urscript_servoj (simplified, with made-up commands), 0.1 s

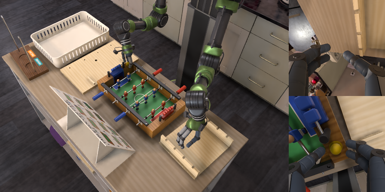R joints -3 -2 115 36 -96 121, 457 -139 954, -2 -3 -100, -31 -95 3, 40, tips 0 -32 145, 12 25 146, -12 25 146. L joints 25 34 80 -20 -106 -48, 674 510 1049, 58 9 -81, -76 41 -50, 25, tips 0 21 145, 12 -21 147, -12 -21 146. Torso joints 713. Base. Camera 1173 756 2056, -43 -45 -78, -73 69 1
right: servoj([-0.0568, -0.0292, 2.0061, 0.6211, -1.6762, 2.1101])
right: rq_move(174)
right: set_thumb([0.000, -0.032, 0.145])
right: set_index([0.012, 0.025, 0.146])
right: set_middle([-0.012, 0.025, 0.146])
left: servoj([0.4326, 0.5867, 1.3954, -0.3455, -1.8564, -0.8380])
left: rq_move(205)
left: set_thumb([0.000, 0.021, 0.145])
left: set_index([0.012, -0.021, 0.147])
left: set_middle([-0.012, -0.021, 0.146])
set_torso([0.713])
set_base([0.000, 0.000, 0.0000])

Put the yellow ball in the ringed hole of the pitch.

right: rq_move(169)
right: set_thumb([0.000, -0.031, 0.145])
right: set_index([0.012, 0.028, 0.146])
right: set_middle([-0.012, 0.028, 0.146])
left: set_middle([-0.012, -0.021, 0.147])
set_base([0.000, 0.000, -0.0003])
